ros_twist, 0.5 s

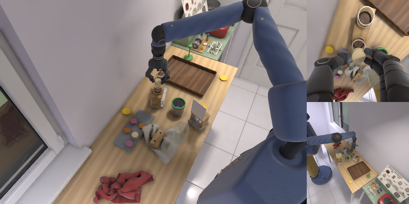R 830 -96 240, -1 1 -100, -58 -81 0, 32, tips 0 -28 176, 15 26 178, -15 28 178. Base. Camera 27 481 1294, 51 -34 -79, -56 -83 0

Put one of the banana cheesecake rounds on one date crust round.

twist: {linear: {x: -0.001, y: 0.001, z: -0.012}, angular: {x: -0.01, y: -0.01, z: -0.02}}
gripper: {position: 0.017}
thumb: {thumb_x: 0.000, thumb_y: 0.000, thumb_z: 0.000}
index: {index_x: 0.000, index_y: 0.000, index_z: 0.000}
middle: {middle_x: 0.000, middle_y: 0.000, middle_z: 0.000}
cmd_vel: {linear: {x: 0.000, y: 0.000}, angular: {z: 0.000}}
